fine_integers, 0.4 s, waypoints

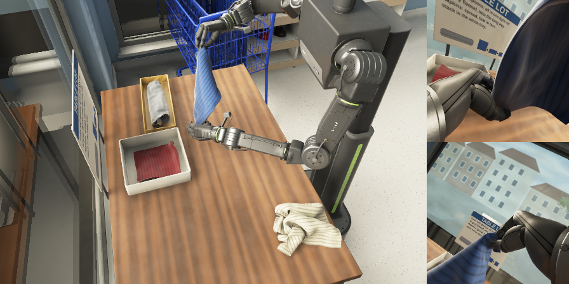R 485 -120 1230, 59 36 -72, 73 14 67, 0, tips 11 32 105, 16 41 105, 4 39 106, -11 38 102, -23 40 92. L 527 -65 926, 7 -91 -41, -100 -5 -7, 43, tips 13 -11 104, 18 -67 105, 3 -67 105, -11 -68 102, -23 -67 92. Base. Camera 633 936 1906, -11 -67 -74, -98 20 -3
48548,-11974,123048,16164,21456,10042,0,1063,3225,10500,1644,4143,10520,362,3943,10569,-1051,3837,10243,-2338,3992,9207,52669,-6502,92629,15360,-15303,10726,4343,1262,-1072,10449,1774,-6672,10540,319,-6676,10506,-1067,-6825,10250,-2340,-6732,9185,0,0,0

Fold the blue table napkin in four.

48542,-11976,123057,16156,21455,10033,0,1455,5272,9671,1596,2865,10037,411,3307,10236,-1048,3880,10238,-2330,3989,9206,52689,-6475,92655,15358,-15302,10728,3026,1265,-1698,10449,1773,-5886,10542,320,-5880,10504,-1066,-5948,10253,-2341,-5921,9179,12,-1,3
